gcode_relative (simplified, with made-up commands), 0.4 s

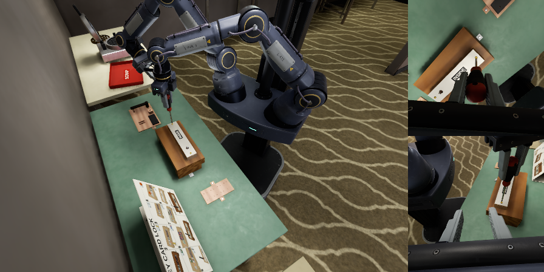R 284 -391 253, 1 84 -53, 100 -2 0, 41. L 372 -261 228, 0 0 -100, -96 -27 0, 26. Base. Camera 805 263 783, -51 -40 -76, -60 80 -1

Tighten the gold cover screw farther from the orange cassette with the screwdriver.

T2 G91 G1 X0.5 Y-0.8 Z-7.3 A0.0 B0.0 C0.0 S1.4
